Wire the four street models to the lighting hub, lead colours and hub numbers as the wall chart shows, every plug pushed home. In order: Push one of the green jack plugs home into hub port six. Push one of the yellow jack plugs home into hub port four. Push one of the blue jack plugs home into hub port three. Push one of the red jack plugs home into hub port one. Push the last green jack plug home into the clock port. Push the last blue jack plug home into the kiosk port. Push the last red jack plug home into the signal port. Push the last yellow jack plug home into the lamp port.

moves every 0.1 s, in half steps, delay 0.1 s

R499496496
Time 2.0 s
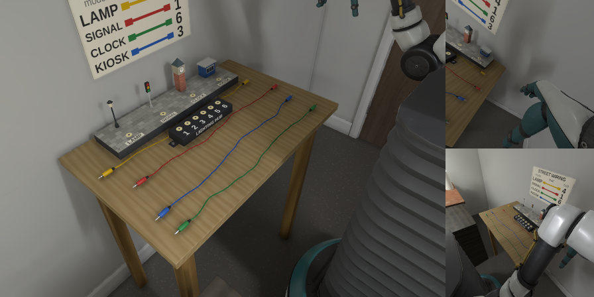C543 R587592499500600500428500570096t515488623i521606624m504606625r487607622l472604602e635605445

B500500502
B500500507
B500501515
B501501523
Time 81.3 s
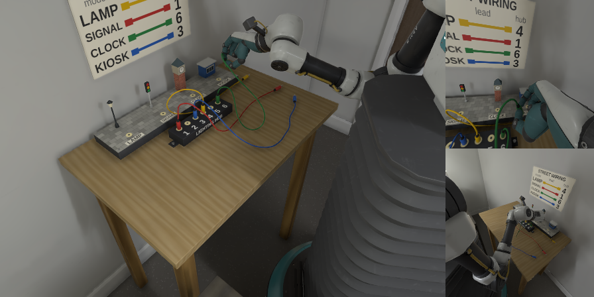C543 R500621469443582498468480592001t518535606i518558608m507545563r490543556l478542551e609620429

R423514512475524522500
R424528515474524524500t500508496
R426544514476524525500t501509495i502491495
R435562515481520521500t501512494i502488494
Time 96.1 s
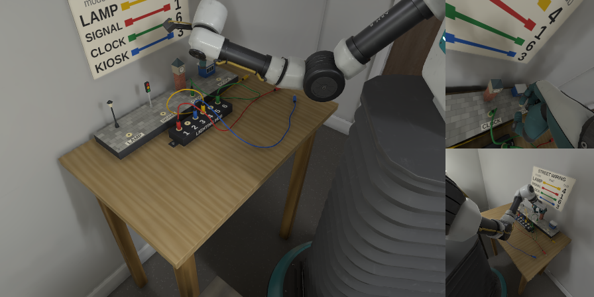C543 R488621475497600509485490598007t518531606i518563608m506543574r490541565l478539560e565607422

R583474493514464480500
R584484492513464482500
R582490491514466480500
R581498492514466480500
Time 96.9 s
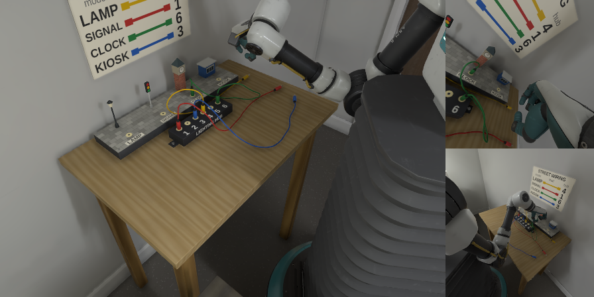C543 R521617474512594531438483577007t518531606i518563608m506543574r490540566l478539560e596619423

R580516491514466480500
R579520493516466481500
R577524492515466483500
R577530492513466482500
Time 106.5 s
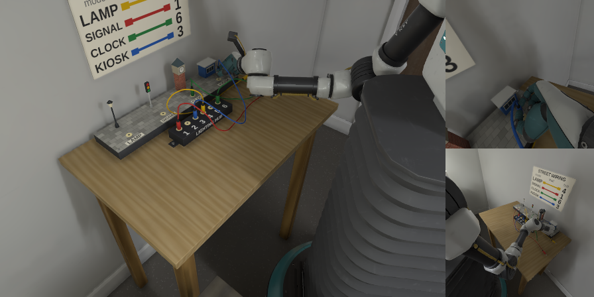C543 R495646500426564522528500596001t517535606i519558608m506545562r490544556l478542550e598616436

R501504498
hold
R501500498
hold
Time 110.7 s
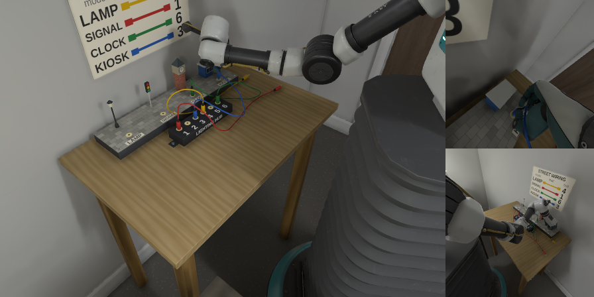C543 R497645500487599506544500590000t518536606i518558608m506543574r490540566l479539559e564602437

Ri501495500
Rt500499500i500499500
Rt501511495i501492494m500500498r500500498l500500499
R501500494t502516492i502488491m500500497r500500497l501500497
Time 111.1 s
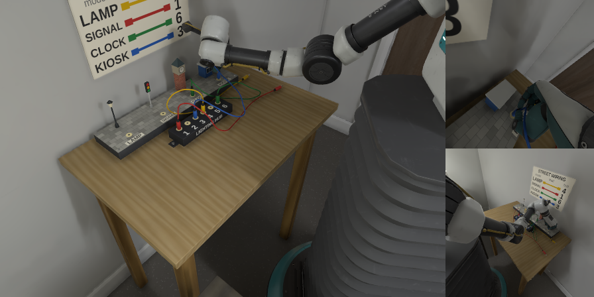C543 R497645500487599506544500590000t517534606i519553608m506543574r490540566l479539559e564602437

R502504492t502515492m500500497
R502508492t502515492i503487492m500500497r500500497l501501497
R503514495t502518490i503484489m500500497r500500497
R503522495t503521487i504482487m500500497l500500498
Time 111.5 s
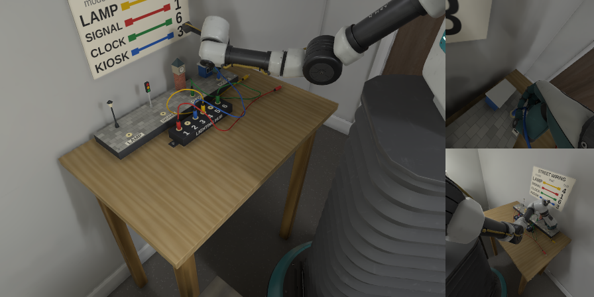C543 R497645499487599507544500590000t518536606i519553607m506543570r491540562l479540556e564602437

R504526493t503523485i504480485m500500497r499500497l500500498
R504526493t504526482i506478482m500500497l500500498
R503524495t504528480i506476480m500500497r500501497l500501498
R503524495t504528479i506475479m500500497l500501498
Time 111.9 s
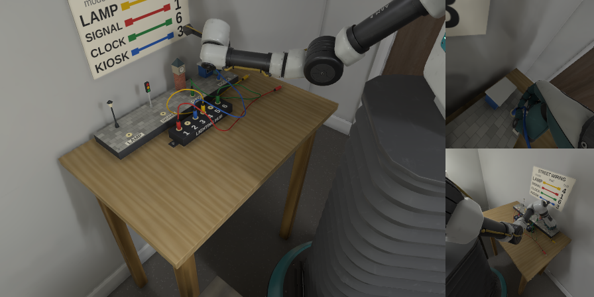C543 R497647499486599507544500590000t518536606i519553607m507543567r490540559l479540554e565602437

Rm500501498r500501498
Rm500501498l500501499
hold
Rm500501499r500501499l500501499
R502514497
R502506497
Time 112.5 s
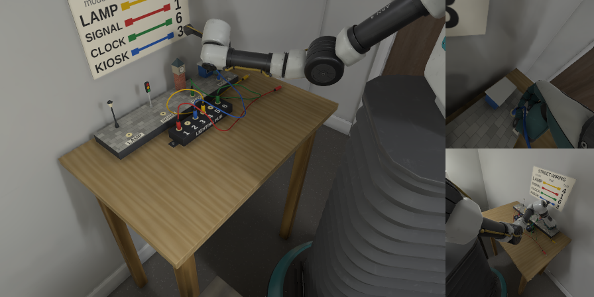C543 R498646499486599507544500590000t518536606i519554607m507545563r490542556l478542551e565602437

R501498498
R501494498
R501492498t505529478i507474478r499501499
hold
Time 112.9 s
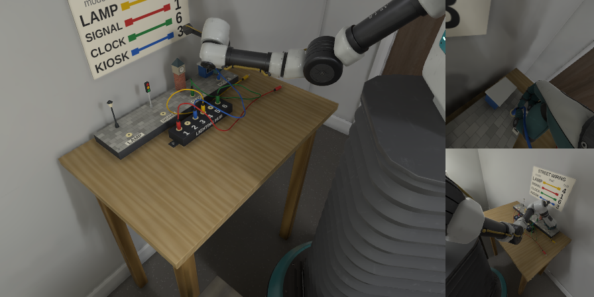C543 R497646499487599506544500590000t518537607i519554608m507545563r490542556l478542551e565602437

hold
Rt504524482i506476481m500500499r500501499l500500499
Rt503521486i505479485m500501498r500501498l500501498
Rt502517489i504483488l500501499
Rt502516490i504484489r500501500
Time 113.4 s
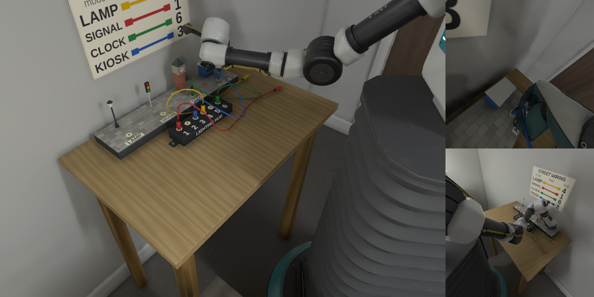C543 R498646499487599506544500590000t517537607i519553609m507546561r490543554l478543549e565602437

R502496497m500500501r500500501l500499501
hold
hold
Rt502515491i503486490m500499502r500499501l501499501
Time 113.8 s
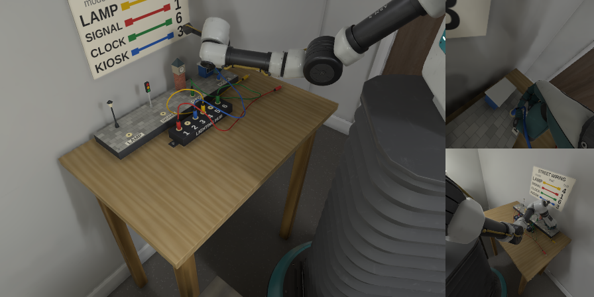C543 R498646499487599506544500590000t517537607i519553609m507546562r490543555l477542550e565602437

Rt501507495i501495495m500499505r500497503l501500503
Rt501498500i500505498m500500507r500498508l501497507
Rt500495499i499509499m500499510r500498507l501498508
Rt500494500i499509500
Ri499505500m500499504r500500502l501499502
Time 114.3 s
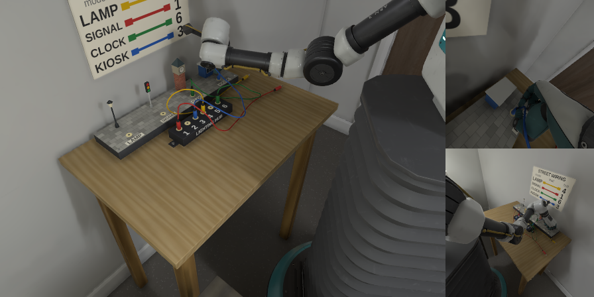C543 R497646499487599506544500590003t518534607i518560608m507544571r490540563l479539558e565602437

Rt500498500m500500502r500500502l500500501
Rr500500502
Rr500500502
hold
R507484497
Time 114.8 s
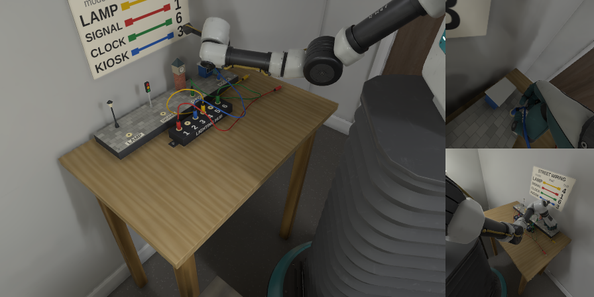C543 R498646499487599506544500590007t517531606i518563608m507544574r490540566l478539559e565602437

R516466493
R526446488501494494500
R534436485502482485500
R540432484503474479500
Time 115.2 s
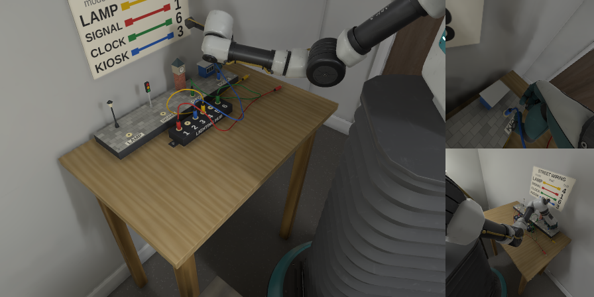C543 R501639498490599506542499591007t517531606i518563608m507544574r490540566l478539559e567604437

R543438486503470476500
R546450485502470473500
R549460487502468473500
R552470487504468474500
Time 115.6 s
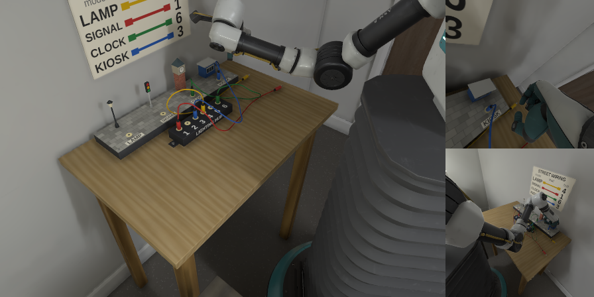C543 R511627495507599508519491598007t517531606i518563608m507544574r490540566l478539559e574607438

R556480489504468474500
R556492489504468474500
R556500489504470474500
R556506489504470474500
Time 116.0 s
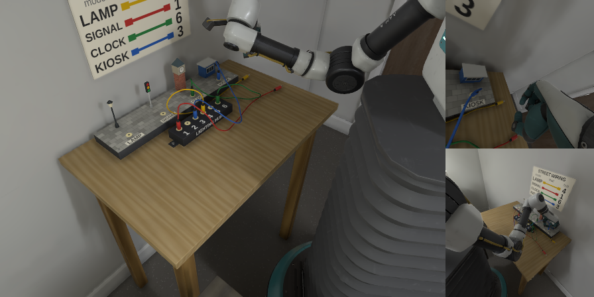C543 R522626493521597513495487599007t517531606i518563608m507544574r490540566l478539559e584612439

R554512488502468473500
R551516488502468473500
R551520488504468474500
R549524487504470474500
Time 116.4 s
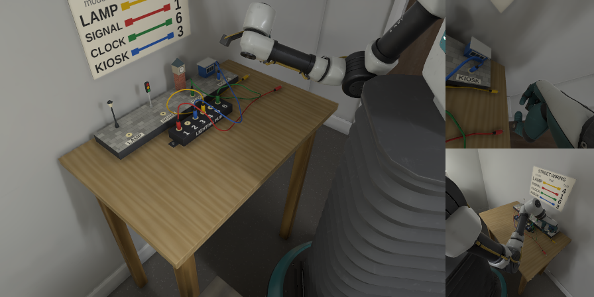C543 R532628492533592520475488596007t517531606i518563608m507544574r490540566l478539559e593614439

R547530488504470474500
R542538488504468474500
R538548490503468476500
R533554492503470476500
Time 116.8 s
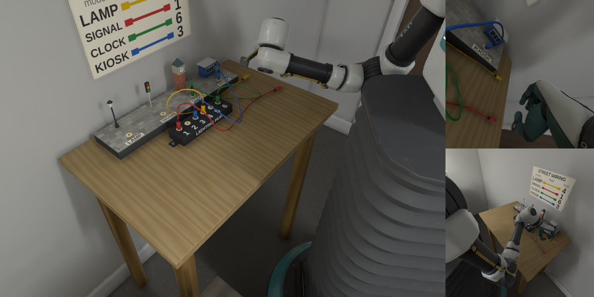C543 R542636490544584532450493586007t517531606i518563608m507544574r490540566l478539559e608617436

R526560492503472476500
R517560491502476480500
R508556495502484489500
R504540498500494496500
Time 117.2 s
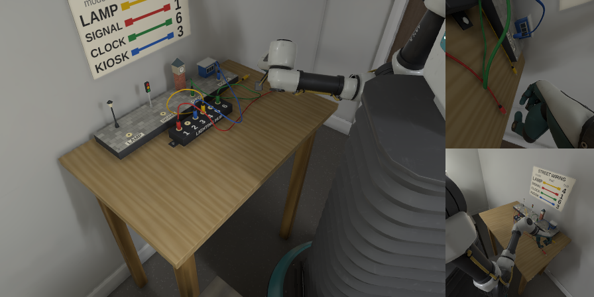C543 R546648490549577541436500577007t517531606i518563608m507544574r490540566l478539559e615619432

hold
R501502498500500500500
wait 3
R498498499
hold
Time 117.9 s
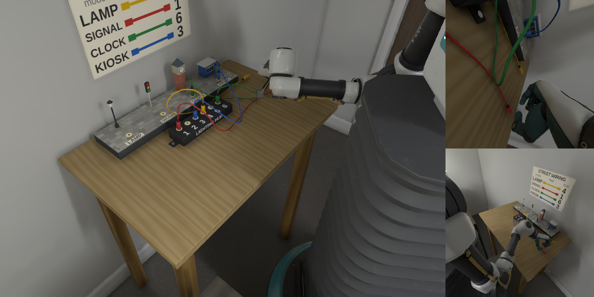C543 R547651490549577541436500577007t517531606i518563608m507544574r490540566l478539559e615619432

R497498498
hold
hold
hold
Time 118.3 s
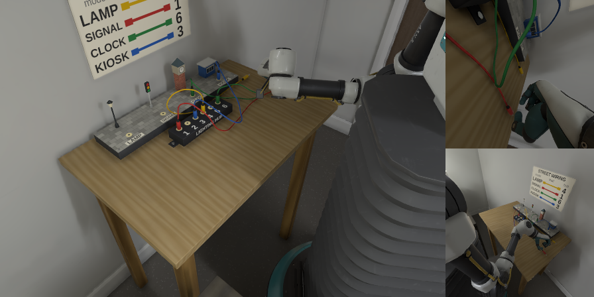C543 R546651490549577541436500577007t517531606i518563608m507544574r490540566l478539559e615619432

R508516507
R516536512
R514542511
R507534504
R501518498
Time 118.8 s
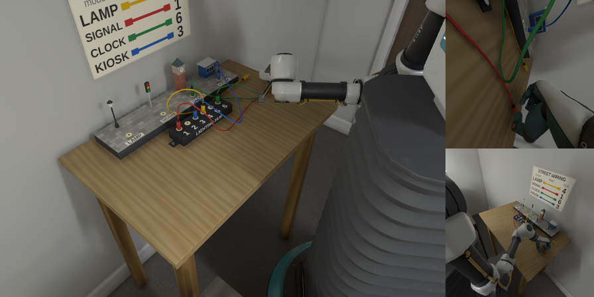C543 R548657492549577541436500577007t517531606i518563608m507544574r490540566l478539559e617619432

hold
R499500497i500499500
Rt501500500
hold
Rt501505500i501495500
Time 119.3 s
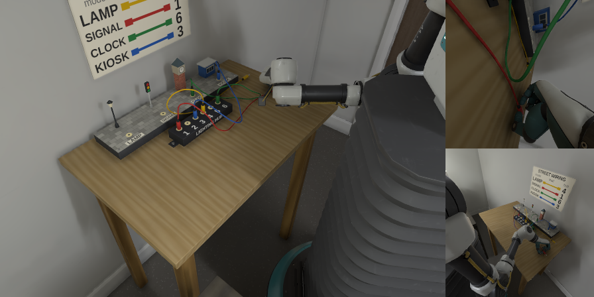C543 R548659492549577541436500577007t517531606i518563607m507544574r490540566l478539559e617619432

hold
hold
Rt500499500
Rt501503498i501495498m500500499r500500499l501500499
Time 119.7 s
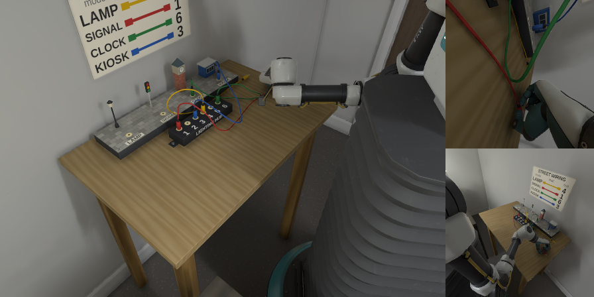C543 R548659492549577541436500577002t517535606i518559608m507544574r490540566l478539559e617619432

Rt501509494i502489494m500500497r500500497l501500497
Rt502515491i503486491
Rt502514492m500500497r500500497l501500497
Rt502516492i503485492m500500497r500500497l500500498
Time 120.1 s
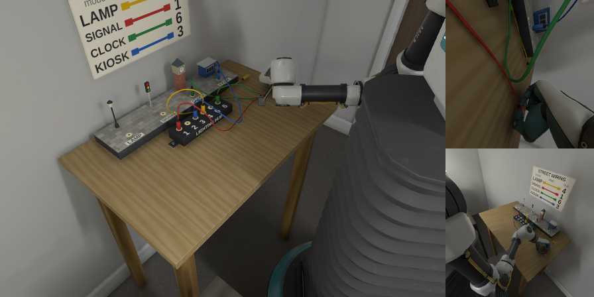C543 R548659492549577541436500577001t517535606i518558607m507544571r490540563l479539556e617619432

Rm500500497l500500498
Rm500500497r500500497l500500498
Rt502516491i503485491m500500497l500501498
Rm500500497r500501497l500501498
R501496498
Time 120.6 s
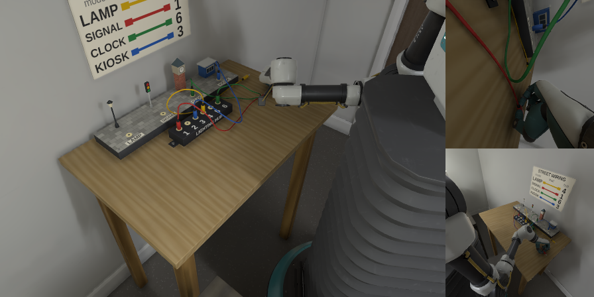C543 R548659492549577541436500577001t517536606i519558608m507544566r490540559l479540553e617619432

R500478496499500502500m500500497r500501498l500501498
R498452496498500503500
R489420491494504515500t501512493i502488493m500501498r499501499
R480400486488506523500t501507496i501492496m500501498r499501499l500501499
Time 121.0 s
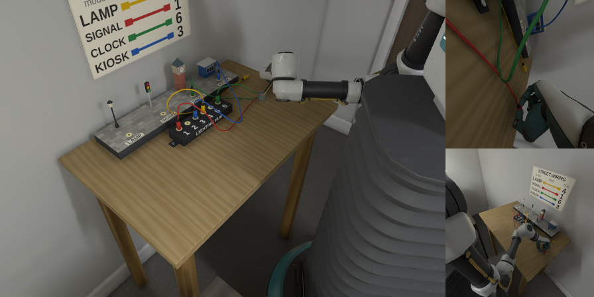C543 R548651491546580539436499577001t517535606i518558608m507544563r490541557l478541551e618618434

R469394477484508530500t501506496i501493496
R457402470483508532500r500501499
R446418466482510534500r500502499
R437432461482510534500
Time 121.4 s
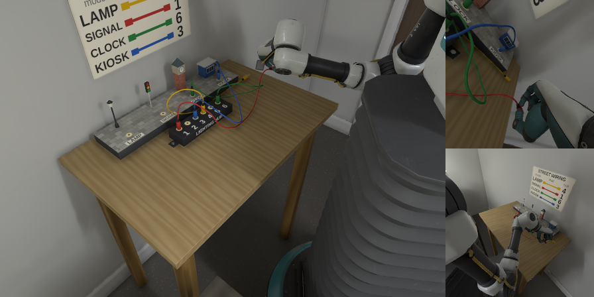C543 R539633486529592528442494581001t518535606i518558607m507545562r490543556l478542551e614616440

R432444457482510534500
R430454456482508534500
R428462457482508534500
R428468457484508535500
